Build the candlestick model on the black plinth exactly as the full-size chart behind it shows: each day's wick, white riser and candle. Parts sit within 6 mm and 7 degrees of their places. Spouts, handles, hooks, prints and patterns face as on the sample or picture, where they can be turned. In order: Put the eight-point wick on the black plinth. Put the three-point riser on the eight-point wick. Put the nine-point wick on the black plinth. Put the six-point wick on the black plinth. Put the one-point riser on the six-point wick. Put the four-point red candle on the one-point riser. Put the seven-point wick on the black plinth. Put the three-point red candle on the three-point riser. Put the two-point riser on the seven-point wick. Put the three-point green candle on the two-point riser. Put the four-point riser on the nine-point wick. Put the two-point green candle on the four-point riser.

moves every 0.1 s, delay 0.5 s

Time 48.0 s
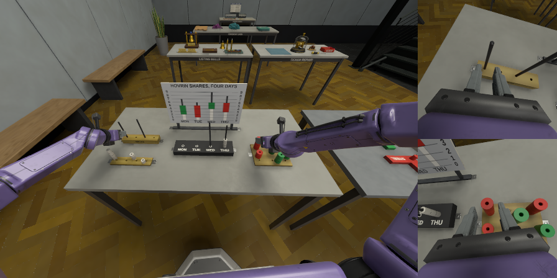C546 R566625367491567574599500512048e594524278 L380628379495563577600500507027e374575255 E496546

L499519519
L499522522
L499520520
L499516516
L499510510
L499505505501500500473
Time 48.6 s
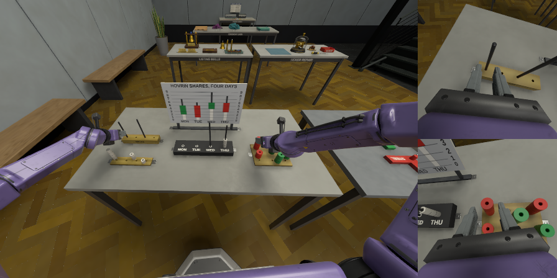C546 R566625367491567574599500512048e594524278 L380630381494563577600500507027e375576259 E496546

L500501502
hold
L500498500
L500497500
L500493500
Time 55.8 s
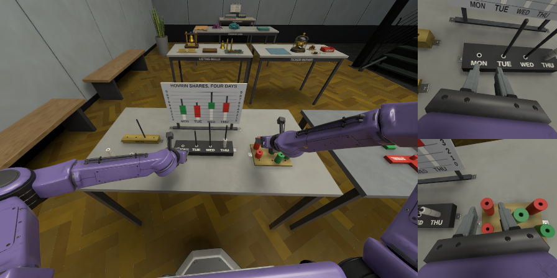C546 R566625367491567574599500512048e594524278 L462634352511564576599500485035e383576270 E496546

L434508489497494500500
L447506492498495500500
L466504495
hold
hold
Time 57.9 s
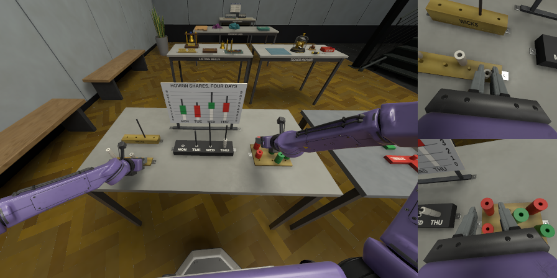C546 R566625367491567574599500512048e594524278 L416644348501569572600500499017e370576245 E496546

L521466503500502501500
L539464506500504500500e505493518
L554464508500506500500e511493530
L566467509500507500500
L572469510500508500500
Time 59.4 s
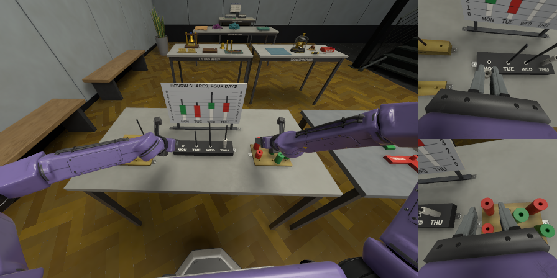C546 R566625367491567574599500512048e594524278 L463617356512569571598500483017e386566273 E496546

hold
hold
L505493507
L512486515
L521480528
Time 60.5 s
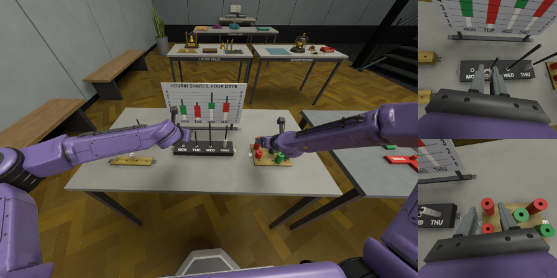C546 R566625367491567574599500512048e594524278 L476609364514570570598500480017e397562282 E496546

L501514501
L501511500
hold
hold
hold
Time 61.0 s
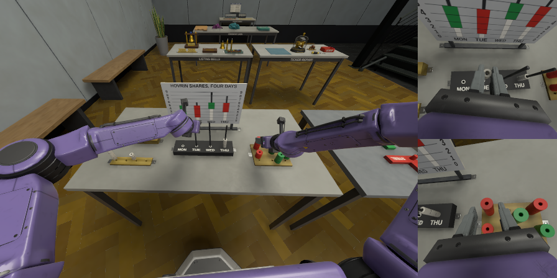C546 R566625367491567574599500512048e594524278 L482610372514569571598500480017e405564288 E496546

hold
Re506503499
Re516509497
Re527515495
Re534522493
R500500500e538527492
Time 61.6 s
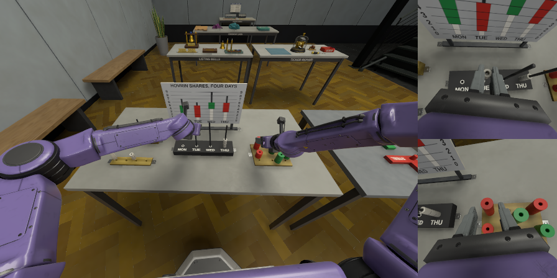C546 R566625367491567574599500512048e594524278 L483613372514569571598500480017e405565288 E496546

Re540532490
Re541537489
Re541542488
Re539547488
Re535550488
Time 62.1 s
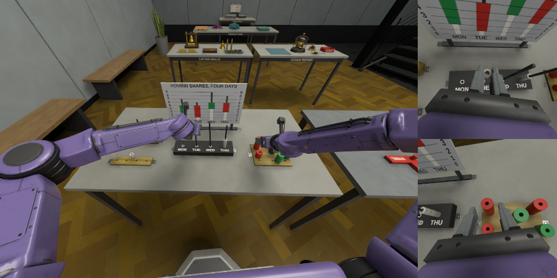C546 R566625367491567574599500512048e603529276 L483613372514569571598500480017e405565288 E496546

R500500500e531550487
Re525551489
Re520548490
Re516543490
Re512538491
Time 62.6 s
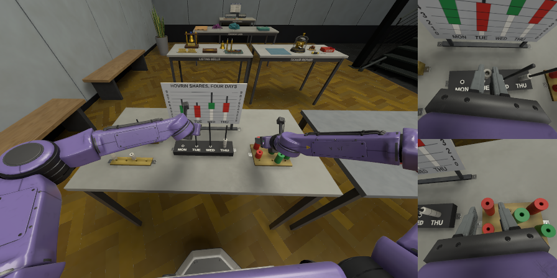C546 R566625367491567574599500512048e618545272 L483613372514569571598500480017e405565288 E496546

Re510534491
Re507529493
R501499500e506527494
R501499500e504525494 Le500499500
Re503522495 Le500498500
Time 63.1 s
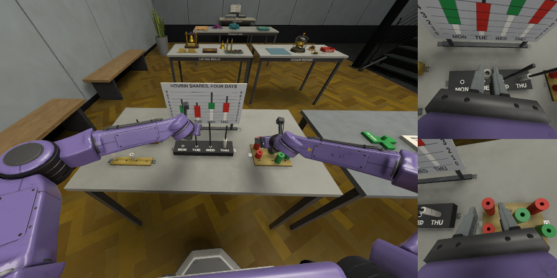C546 R566625367491567573599500512048e626562269 L483613372514569571598500480017e405565288 E496546

hold
hold
hold
hold
hold
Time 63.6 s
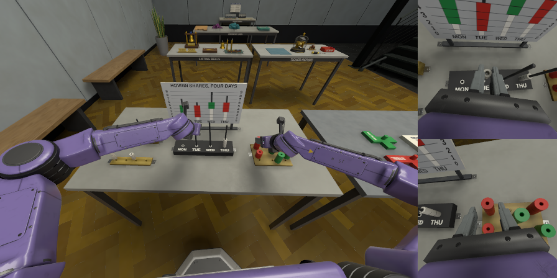C546 R566625367491567573599500512048e628573267 L483613372514569571598500480017e405565288 E496546

R499510508 L500509500
R498519516 L500520500
R497526521 L500536500
R497526520 L500547500
R498518514 L500554500
R499510507500500500472 L500555499
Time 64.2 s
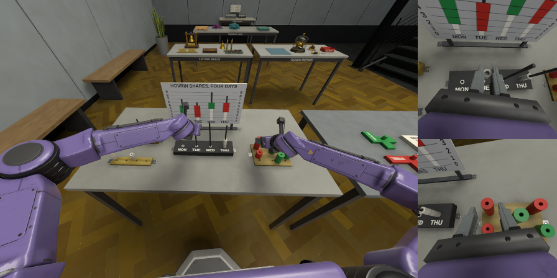C546 R566625367491567574599500512048e628575266 L483613372514569571598500480017e405565288 E496546

L500547499
R500500501 L500536499
R500499500 L500523499
R500498500 L500512500500501500517
R500490500
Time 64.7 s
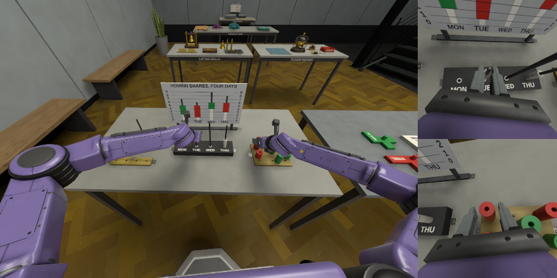C546 R565634374491567573599500512047e625577272 L483628372514569571598500480017e406573289 E496546

R499481500
R492473498 L499501499500500500500
R482469496500499500500 L499500498
R465468491500498500500 L497496489
R450469487500497500500 L495490480
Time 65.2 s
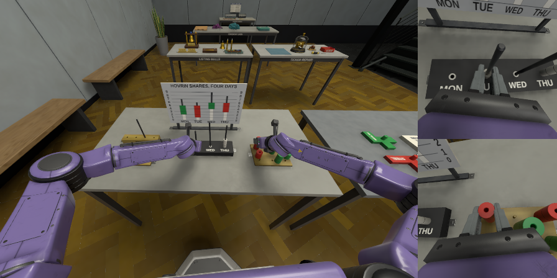C546 R565634374491567573599500512031e624577273 L483639372515569571598500480017e407577289 E496546

R439473484500496500500e484494525 L491486474
R433475482501496500500e479494529 L485485474500499500500
R430478482500496500500e474493533 L471485483501498500500
R430479482500496500500e471491534 L457486493501496500495
R430480482500495500500e466488535 L442487504501494500500
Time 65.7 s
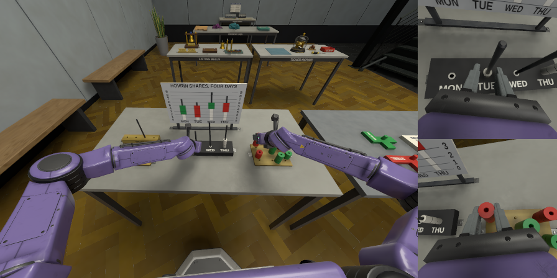C546 R559624373490567573599500513031e623574274 L482639371515569571598500479034e405577289 E496546

R429480481500495500500e462487535 L432488512502493499500
R429480481500495500500e459487534 L427489517502493499500
R430480481500496500500e455487533 L425489519502493499500
R431480481500496500500 L424488520503493500500
R434480482500496500500 L424488520503492500500
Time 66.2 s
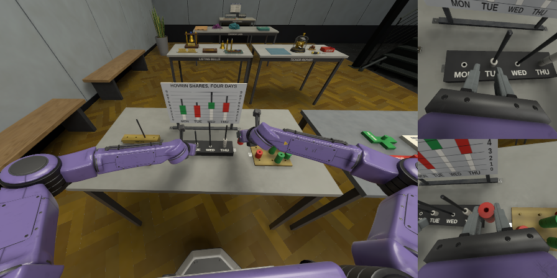C546 R534614366486567573598500518031e613570287 L473633364513568572598500482034e395573282 E496546

R443483484500496500500 L424488519503492500500e478502473
R455487487 L424489519502492500500
R471492492 L425489519502493500500
L428489519502493500500
R494498498 L438490517502494500500
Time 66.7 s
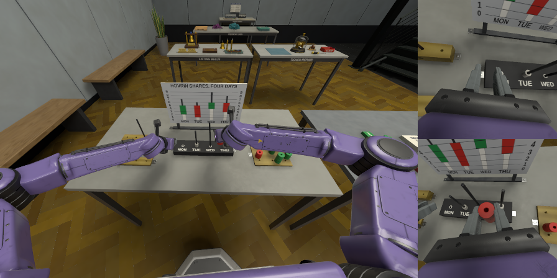C546 R507607359482567572597500524031e596565299 L445629370507566575600500491029e383572270 E496546

L450492513502495500500
L468495508
hold
hold
L498499500
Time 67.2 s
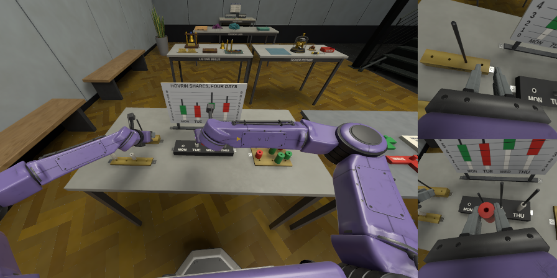C546 R493603355480567571596500527031e587563303 L417625377500564577600500500029e377572262 E496546

hold
hold
R495492509
R490486518
R481480532
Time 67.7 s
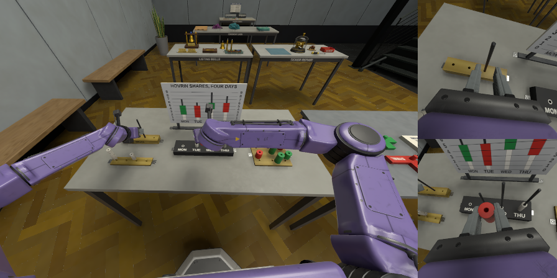C546 R493603354480567571596500527031e587562303 L406624379497563578600500504029e376572261 E496546

R475480542
R474487543
R478496538
R485506525
R492511514
R497514505
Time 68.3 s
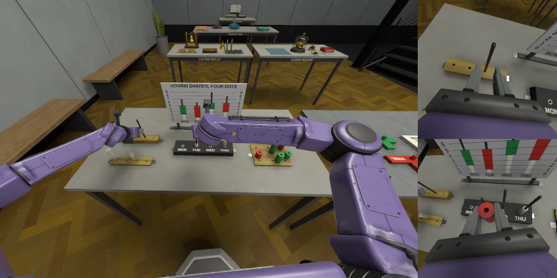C546 R489599360480568571596500527031e581561305 L406623379497563578600500504029e376572261 E496546

R499514501
R500511500
L500500500
hold
hold
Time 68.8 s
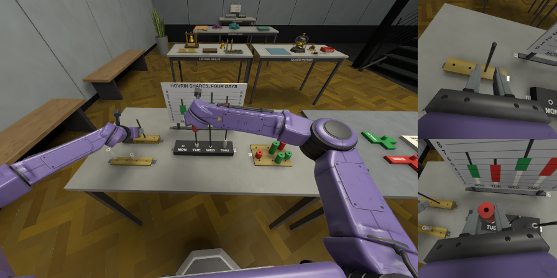C546 R482599372480568571596500527031e573563306 L406623379497563578600500504029e376572260 E496546

hold
R500508500 L500505505
R500517500 L500511511
R499529500 L500518518
R499538500 L499522522
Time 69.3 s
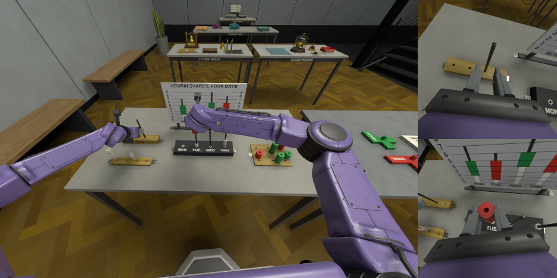C546 R482603372480567571596500527031e573564307 L406623379497563578600500504029e376572260 E496546

R499544500 L499521521
R500545500 L499517516
R501539499e500523500 L500510510
R501529499 L500505505500499500471
R501518499 L501501502
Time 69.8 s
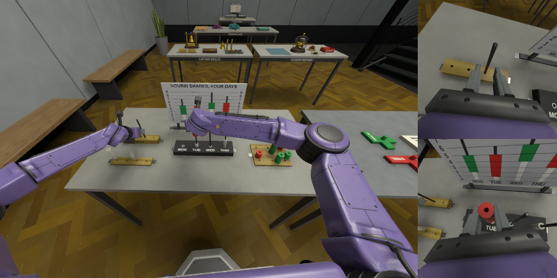C546 R482609372480567571596500527031e573568307 L406628383497563578600500504029e379574265 E496546

R500509500501500500517 L500498500
hold
hold
hold
L500498500
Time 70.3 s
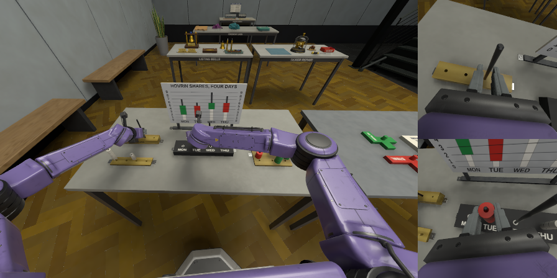C546 R482624372480567571596500527031e572576307 L406632388497563577600500504006e382575269 E496546

L500493500
R501499498 L500487500
R503495490 L500479500
R506490480 L501472499
R510486473 L507470497501501501500
R516485470 L516472493500502501500
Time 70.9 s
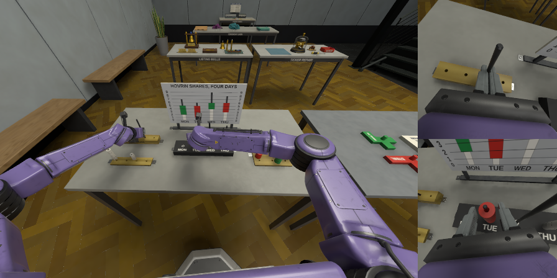C546 R482625372480567572596500527048e572576307 L406632388497563577600500505006e381575268 E496546

R529487472500499500500 L532480487500504500500
R543491474499498500500 L546488481500506500500
R557494478499497500500 L559496477500507500500e500500500
R566496480499496500500 L565501474500508500500
R570497482500496500500 L567503473500508500500
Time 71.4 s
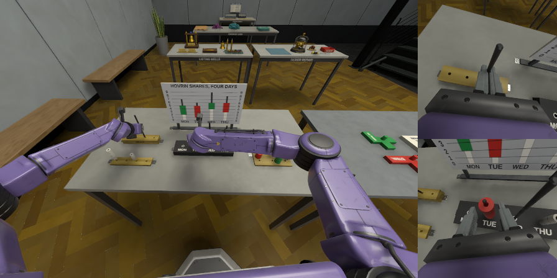C546 R484622367480567572596500527048e577573307 L406623387497563578600500504006e381571267 E496546

R572497483500496500500 L565505473500508500500
R572498483500496500500 L556505476500507500500
R573498483500496500500 L545505481500506500500
R573499483500496500500 L528503488
R573498483500496500500
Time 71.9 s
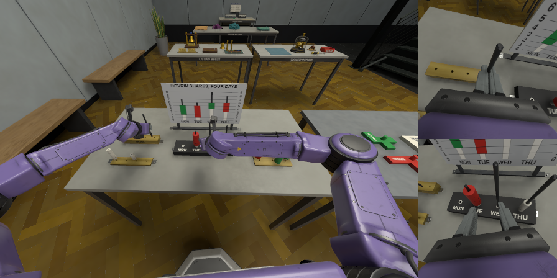C546 R502619358478567571595500530048e598571298 L425620380503563578600500496006e381570267 E496546

R572498483500496500500
R572498484500496500500 L501500499
R572499485500496500500
R572500487500496500500
R573502492500496500500
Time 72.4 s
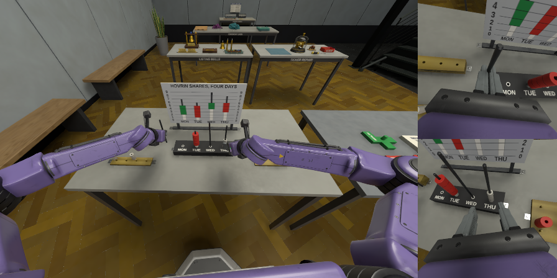C546 R530618352474567570594500535048e622572276 L444621373509563577599500488006e383570270 E496546

R573504498500497500500
R572507506500497500500
R570511514500497500500
R567515523500496500500
R563519531
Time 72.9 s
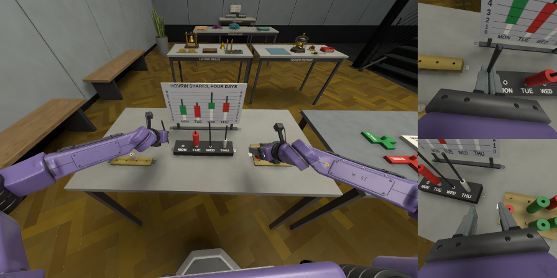C546 R557617346470567568591500540048e634574247 L445621373509563577599500488006e383570270 E496546

R556522539501497500500
R548523543
R537521542501498500500
R527517535
R516512524
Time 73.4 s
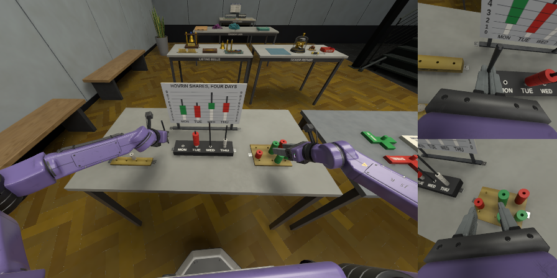C546 R584621350467567566590500545048e635576237 L445621373509563577599500488006e383570270 E496546

hold
hold
hold
hold
hold
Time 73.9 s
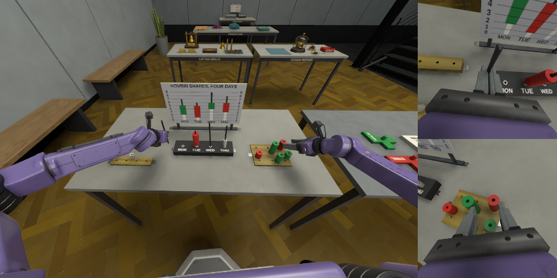C546 R600629365464566566588501547048e633575249 L445621372509563577599500488006e383570270 E496546

L511500499
L523500499
L538501499
L548502499
L546505499
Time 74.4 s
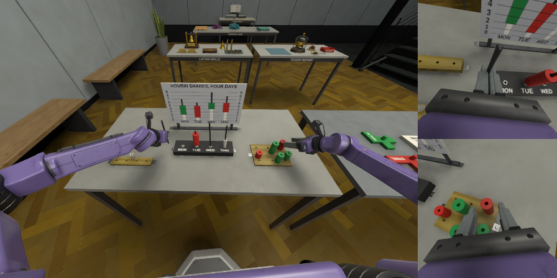C546 R602630368465566566588500547048e633575250 L445621373509563577599500488006e383570270 E496546

L538509498
L524512498
L512514499
L505514500
L501514500
